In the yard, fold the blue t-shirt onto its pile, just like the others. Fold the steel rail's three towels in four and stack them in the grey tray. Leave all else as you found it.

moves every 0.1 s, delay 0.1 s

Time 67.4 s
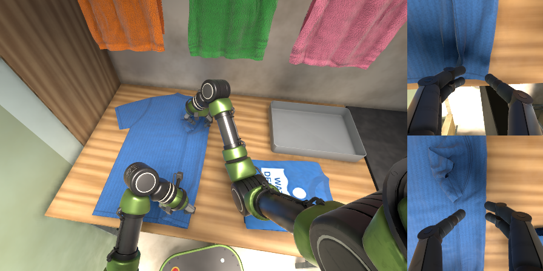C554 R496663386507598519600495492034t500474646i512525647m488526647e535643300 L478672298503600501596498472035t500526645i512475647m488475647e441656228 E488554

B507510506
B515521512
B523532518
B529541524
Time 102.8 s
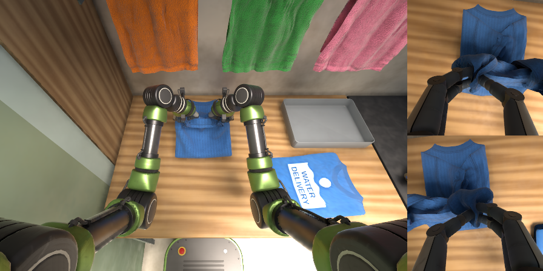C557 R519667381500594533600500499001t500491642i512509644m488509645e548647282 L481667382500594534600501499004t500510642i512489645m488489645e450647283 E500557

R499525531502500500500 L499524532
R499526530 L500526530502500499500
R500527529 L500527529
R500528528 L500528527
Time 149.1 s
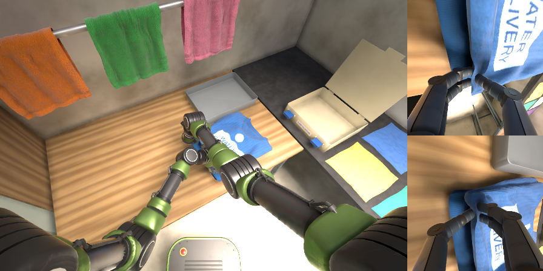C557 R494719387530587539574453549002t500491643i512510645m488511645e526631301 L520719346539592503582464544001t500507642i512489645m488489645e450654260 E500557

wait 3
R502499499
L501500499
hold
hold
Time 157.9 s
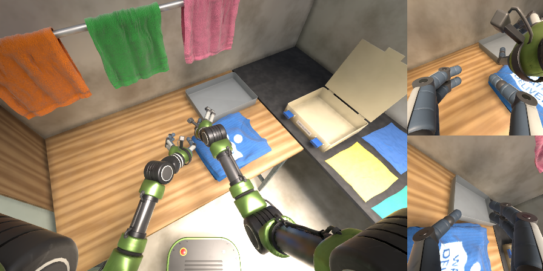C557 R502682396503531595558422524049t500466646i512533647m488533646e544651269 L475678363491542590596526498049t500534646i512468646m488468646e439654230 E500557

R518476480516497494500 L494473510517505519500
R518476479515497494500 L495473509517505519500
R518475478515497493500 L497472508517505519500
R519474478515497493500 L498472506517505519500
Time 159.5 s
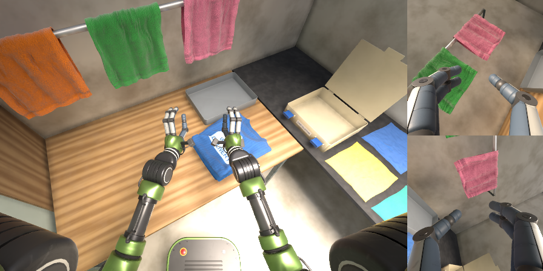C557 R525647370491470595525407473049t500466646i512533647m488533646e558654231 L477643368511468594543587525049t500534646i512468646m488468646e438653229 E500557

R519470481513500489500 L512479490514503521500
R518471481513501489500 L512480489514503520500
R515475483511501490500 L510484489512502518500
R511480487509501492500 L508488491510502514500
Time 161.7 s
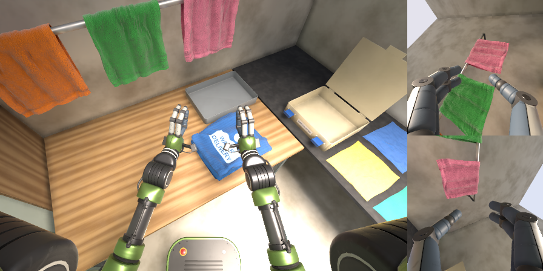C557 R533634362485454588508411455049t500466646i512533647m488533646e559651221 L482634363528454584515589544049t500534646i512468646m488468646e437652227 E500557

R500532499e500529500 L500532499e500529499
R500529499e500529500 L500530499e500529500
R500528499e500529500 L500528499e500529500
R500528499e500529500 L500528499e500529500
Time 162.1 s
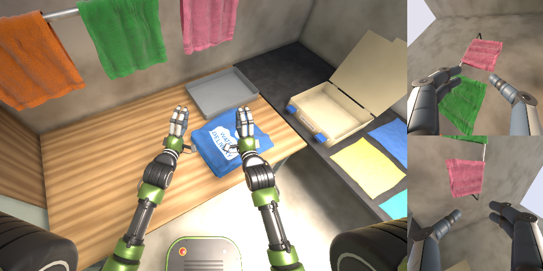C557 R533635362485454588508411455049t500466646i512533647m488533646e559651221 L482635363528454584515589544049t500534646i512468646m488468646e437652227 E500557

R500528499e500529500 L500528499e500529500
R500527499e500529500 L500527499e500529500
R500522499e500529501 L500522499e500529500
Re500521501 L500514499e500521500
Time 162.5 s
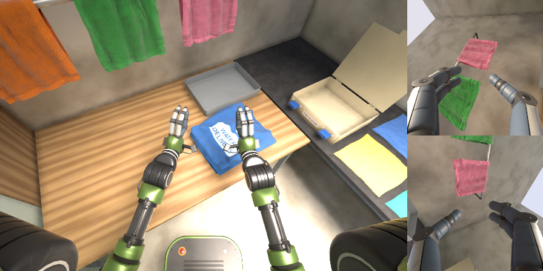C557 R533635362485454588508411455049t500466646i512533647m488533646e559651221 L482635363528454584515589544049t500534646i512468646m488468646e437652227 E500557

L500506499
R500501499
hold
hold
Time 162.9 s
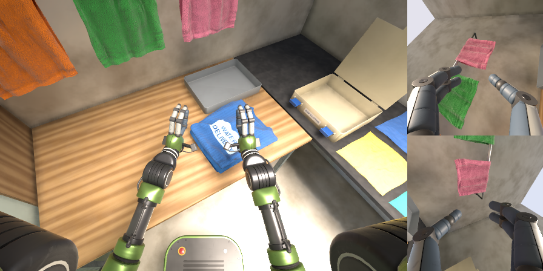C557 R533633362485454588508411455049t500466646i512533647m488533646e559652221 L482634363528454584515589544049t500534646i512468646m488468646e437653227 E500557

hold
hold
B502497502
B506490507
B511482513
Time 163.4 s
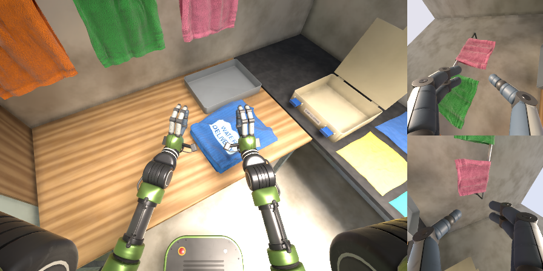C557 R533633362485454587508411455049t500466646i512533647m488533646e559652221 L483634363528454584515589544049t500534646i512468646m488468646e437653227 E500557

B516474519
B521467525
B525460530
B529455534
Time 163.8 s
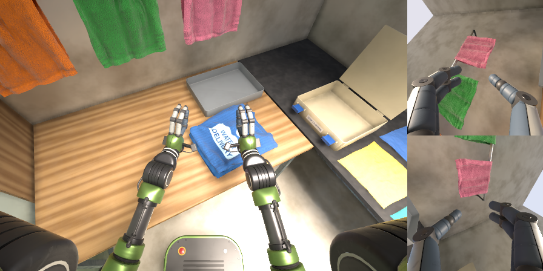C557 R534633362485454587507411455049t500466646i512533647m488533646e560652221 L483634363528454584515589544049t500534646i512468646m488468646e438653228 E500557

B532450538
B535447541
B537444543
B538442544
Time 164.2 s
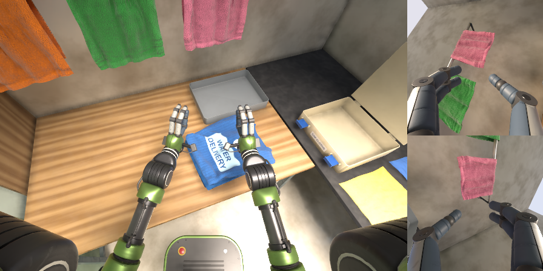C557 R533633362485454587508411455049t500466646i512533647m488533646e559652221 L483634363528454584515589544049t500534646i512468646m488468646e437653227 E500557

B539441545
B539441545
B538443544
B535445542
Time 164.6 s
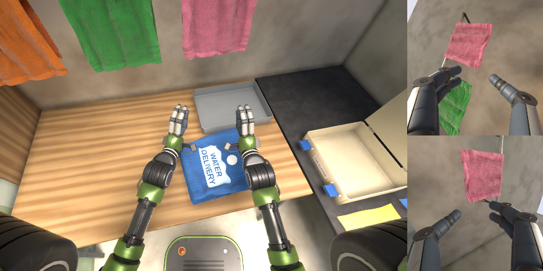C557 R533633362485454587508411455049t500466646i512533647m488533646e558652221 L482634363528454584515589544049t500534646i512468646m488468646e437653227 E500557

B533449539
B530454536
B526459531
B522465526
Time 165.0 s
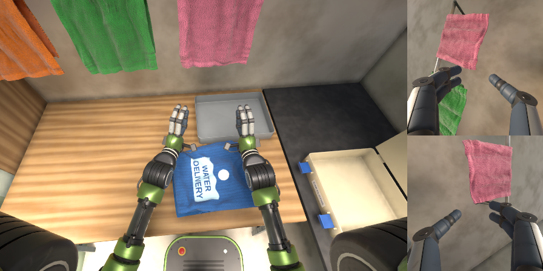C557 R533634362485454588508411455049t500466646i512533647m488533646e558652221 L482634363528454584515589544049t500534646i512468646m488468646e436653227 E500557

B518472521
B513480516
B507487510
hold
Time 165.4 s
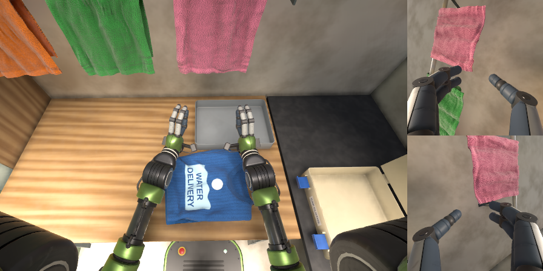C557 R532634362485454588508411455049t500466646i512533647m488533646e558652220 L482634362528454584515589543049t500534646i512468646m488468646e436653226 E500557

hold
hold
hold
hold
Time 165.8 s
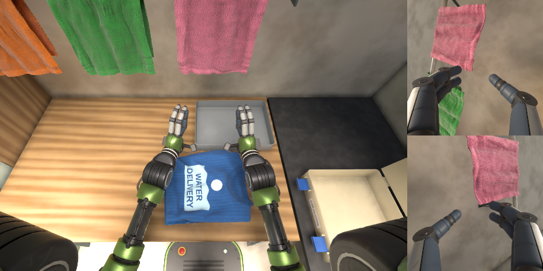C557 R533633362485454587508411455049t500466646i512533647m488533646e559652221 L482634363528454584515589544049t500534646i512468646m488468646e437653227 E500557

hold
hold
hold
hold
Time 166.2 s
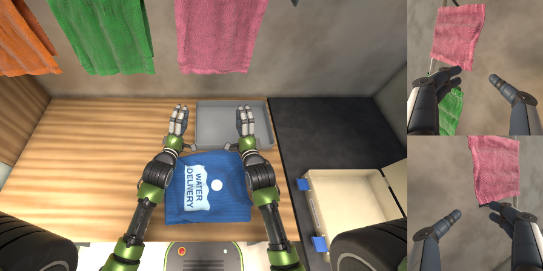C557 R533634362485454588508411455049t500466646i512533647m488533646e558652221 L482634363528454584515589543049t500534646i512468646m488468646e437653227 E500557

R500497503501500500500 L499497503501500500500
R501494509503500500500 L499494509503499499500
R502491517505501501500 L498490516505499499500
R502488523507501502500 L498488522507498498500
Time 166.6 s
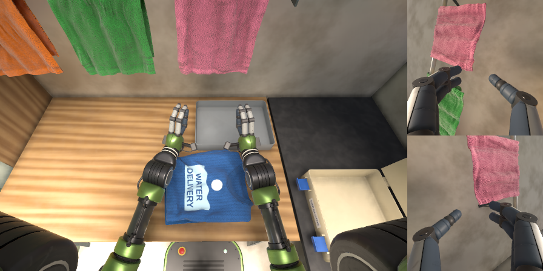C557 R533633363485453587508412454049t500466646i512533647m488533646e558652222 L482633364528453584515588545049t500534646i512468646m488468646e438653228 E500557

R502486526509501502500 L497486526508498498500
R502484527510501502500 L497484527509498497500
R502484527511501502500 L498483527510498497500
R502483526511501502500 L499483526511497497500
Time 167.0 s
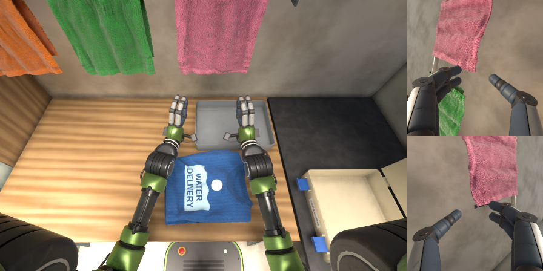C557 R534629371487445583509416446049t500466646i512533647m488533646e556654230 L482629371525446580516584552049t500534646i512468646m488468646e440654235 E500557

R501482525511501502500 L500482524511497497500
R500481523510501501500 L501481523510498497500
R498479522509501501500 L503480521509499497500
R497478521508500501500 L505478521508500498500
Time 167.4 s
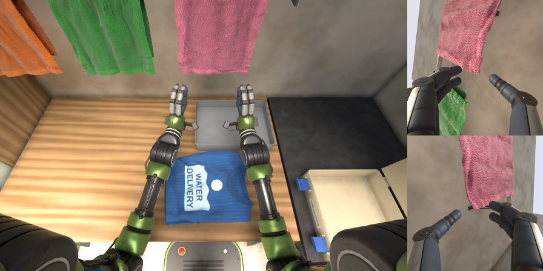C557 R534623379489435576510424436049t500466646i512533647m488533646e555655241 L482623380521436574518576562049t500534646i512468646m488468646e443655245 E500557

R496477521506500501500 L506477521506500499500
R496477521 L506477520
R496480518 L505480517
R497484514 L504484513
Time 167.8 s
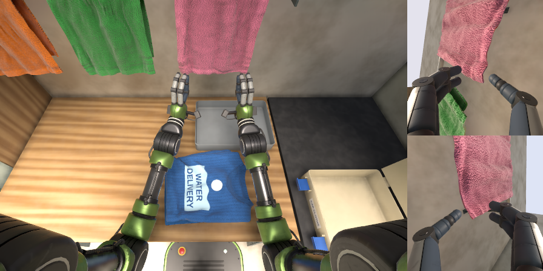C557 R534616386490430570510429431049t500466646i512533647m488533646e553655250 L483616387519430569519571568049t500534646i512468646m488468646e446655254 E500557

R498490508 L503489508
hold
hold
hold
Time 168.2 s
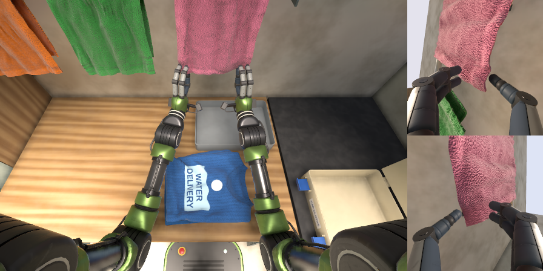C557 R533612390490430570510429430049t500466646i512533647m488533646e553655254 L484612390519430568519571568049t500534646i512468646m488468646e447654258 E500557

hold
hold
hold
hold
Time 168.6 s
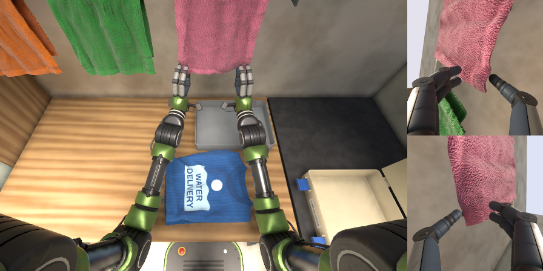C557 R533612390490430570510429430049t500466646i512533647m488533646e553655254 L484612390520430569519571568049t500534646i512468646m488468646e447654258 E500557

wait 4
Rt500501500i500499500m500499500 Lt500499500m500501500
R500499499t500505499i500495499m500496500 Lt500495499i500504500m500504500
Rt500501500i500499500m500499500 Lt500499500i500501500m500501500
Rt500506499i500495499m500496499 Lt500494499i500504500m500504500
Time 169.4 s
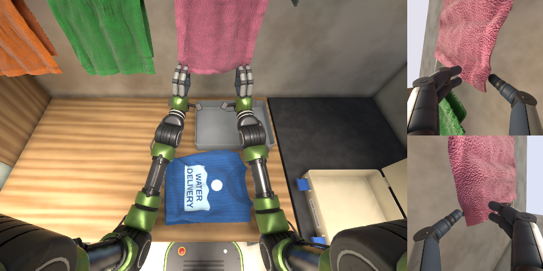C557 R533612390490430570510429430045t500469645i512531647m488531647e553655254 L484612390520430569519571568045t500532645i512469646m488469646e447654258 E500557

R500498499t500500501i500499500m500499500 Lt500500501i500500501m500500501
Rt500505499i500496499m500496499 L500499499t500495499i500504499m500504499
Rt500501500i500499500m500499500 Lt500499500i500502500m500502500
Rt500503499i500498500m500498500 Lt500496499i500503499m500503499
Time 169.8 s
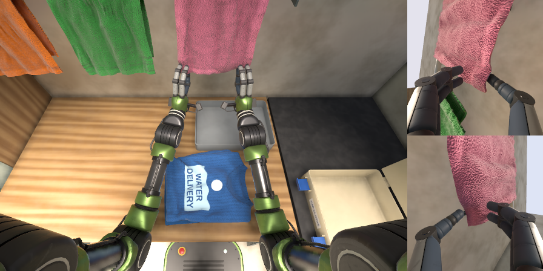C557 R533612390490430570510429431039t500472645i512528646m488528646e553655255 L484612390520430569519571568040t500529645i512471646m488472646e447654258 E500557

Rt500500501m500500501 L500498499t500499500i500501500m500501500
Rt500502500i500498500m500499500 Lt500498500i500502500m500502500
R500499499t500509498i500493499m500493499 Lt500493498i500506499m500506499
Rt500516495i500488497m500488497 Lt500500501i500500501m500500501
Rt500513496i500490498 Lt500496500i500503500m500503500
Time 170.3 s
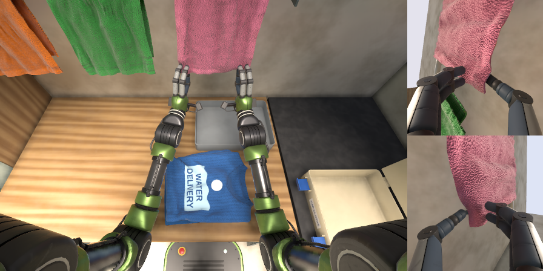C557 R533612390490430570510429430029t500478644i512524646m488525646e553655255 L484612391520430569519571568031t500523644i512476646m488476646e447654259 E500557

Rt500506499m500494499 Lt500503502i500499501m500499501
Rt500500502i500499501m500499501 L500499500t500501500m500501500
R500498500t500497502 Lt500497499i500503499m500503499
Rt500498502 Lt500496500i500505500m500504500
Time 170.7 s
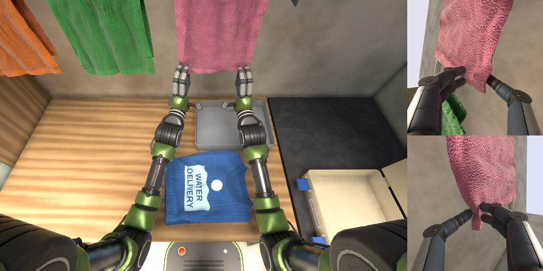C557 R533612390490430570510429430014t500486643i512516645m488517645e553655255 L485612391520430569519571568032t500525645i512475647m488476647e447654259 E500557

Ri500500501m500500501 L499498499t500495499i500504499m500504499
Rt500498501i500501501m500501501 Lt500500501i500500501m500500501
Lt500498500i500502500m500502500
Rt500499501 L500499499t500495499i500504499m500504499
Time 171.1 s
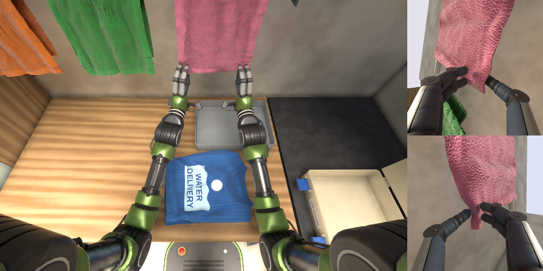C557 R533611391490430570510429431017t500484644i512517646m488518646e553655255 L484611391520430568519571568025t500521645i512479646m488479646e447654259 E500557

Rt500499501 Lt500500501i500501500m500501500
Rt500502500i500499500m500499500 Lt500501500
R499498499t500504498i500497499m500497499 Lt500496499i500503500m500503500
L500499499t500490496i500507498m500507498
Rt500502500m500498500 Lt500490496i500508497m500508497
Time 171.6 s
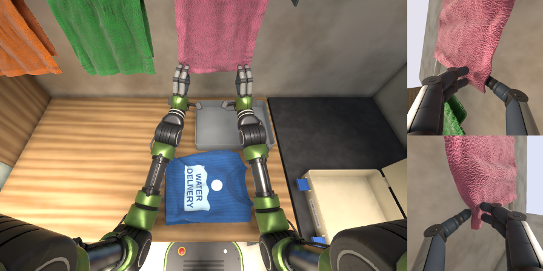C557 R533611391490430570510429431014t500485644i512516646m488517646e553655255 L484611391520430569519571568018t500517644i512482646m488482646e447654259 E500557

R500499499i500499500 Lt500494498i500506498m500505498
Rm500499500 Lm500503500
Rt500505498i500495499m500495499 L500499499t500496500i500504500m500504500
R500499499t500507497i500494498m500494498 L500498499
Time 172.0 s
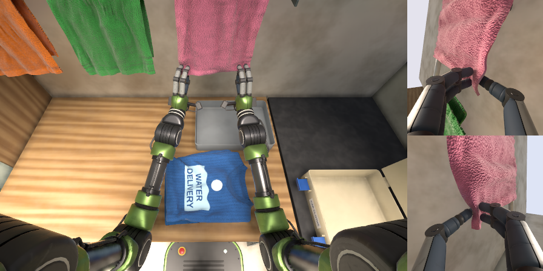C557 R533611391490430570510429430011t500486644i512515645m488515646e552655255 L484611391520430569519571568004t500509642i512489644m488488644e447654259 E500557

Rt500507497i500494498m500494498 Lt500496499i500504499m500504499
Rt500512495i500490497m500490497 Lt500489495i500509497m500509497
R500498500t500515492i500487495m500488495 L500499500t500486493i500512495m500512495
Rm500488495 L500499500t500486493i500512495m500512495
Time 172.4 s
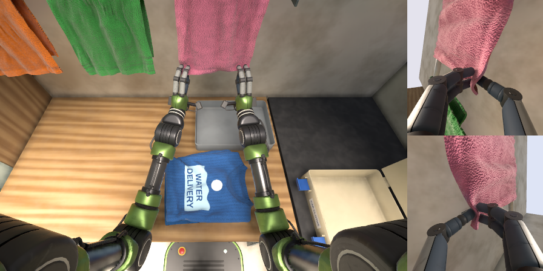C557 R533611391490430570510429430001t500492642i512510644m488510644e552655255 L484611391520430569519571568000t500506642i512491644m488491644e447654259 E500557

Rt500515492i500487495m500488495 L500498500t500486493i500512495m500512495
hold
hold
Li500512495m500513495
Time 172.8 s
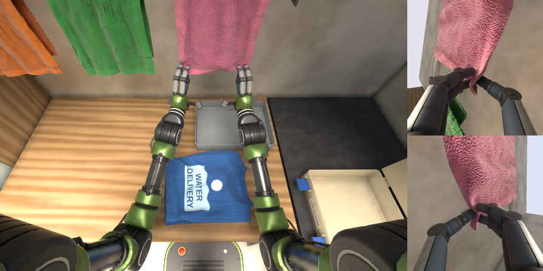C557 R533611391490430570510429430000t500492642i512509644m488509644e552655255 L484611391520430569519571568000t500506642i512492644m488491644e447654259 E500557

hold
hold
Lt500485492
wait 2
R500493496499500500500 L500494495
R500486492 L499487492499500500500
R500477487497500500500 L499477487497500500500
R500469483497500499500 L499470483496501501500
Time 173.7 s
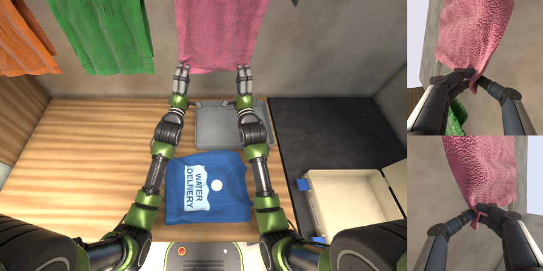C557 R533609390490430571510428431000t500492642i512509644m488509644e553655255 L484609391519430569519571567000t500506642i512492644m488492645e447654259 E500557

R501464481495500499500 L499464481495501501500
R501462480494500499500 L499462480494501502500
R501461480493500499500 L499461481493501502500
R501461481492499499500 L499461481493501502500
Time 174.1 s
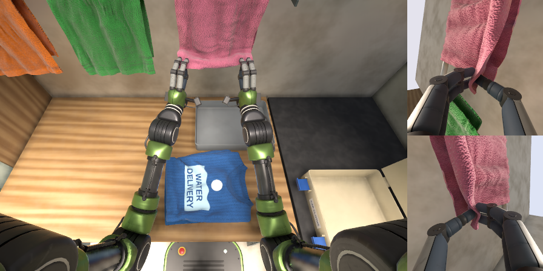C557 R533599385489434574509425435000t500492642i512509644m488509644e553655253 L484599386521434572518575563000t500506642i512492644m488492645e447654257 E500557

R501460482492499499500 L499460481492501502500
R501459482491499498500 L500460482492501502500i500512495
R501459482491500498500 L500460482491501503500
R501459482490500498500 L499460483491501503500
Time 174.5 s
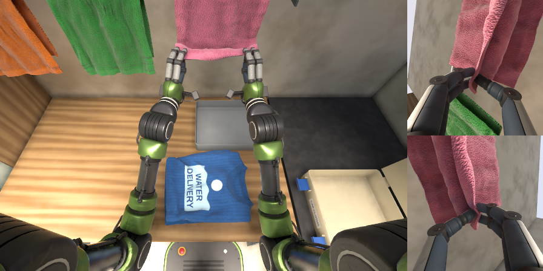C557 R533587380488441580509419442000t500492642i512509644m488509644e552655255 L484587380523441577517581556000t500506642i512492644m488492644e447654259 E500557

R500459483489500498500 L499459483490500503500
R500460484489500498500t500516492 L499460484489500503500
R500466486490500499500 L499465486490500503500
R501473489492500499500 L499473489492501503500
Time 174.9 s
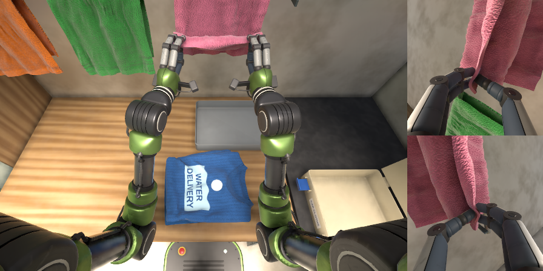C557 R533574375486451586507413452000t500492642i512509644m488508644e551653265 L484574375525451583515587547000t500506642i512493644m488492644e450652268 E500557

R501483492 L499483492495501502500i500512495
R500490495497499499500
hold
L500498498t500484492
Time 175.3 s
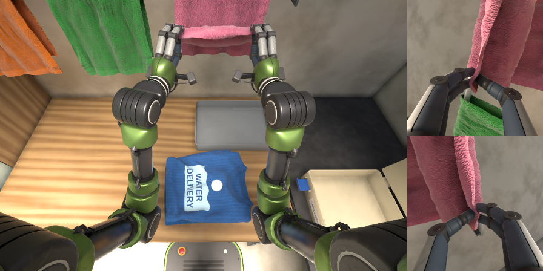C557 R534568372486458590506409458000t500492642i512509644m488508644e549650274 L483568373527458586513591540000t500507642i512493644m488492644e453650276 E500557

R500500499500500500500
R500500499 Lm500513494
Li500513494 B498500500
B491500500
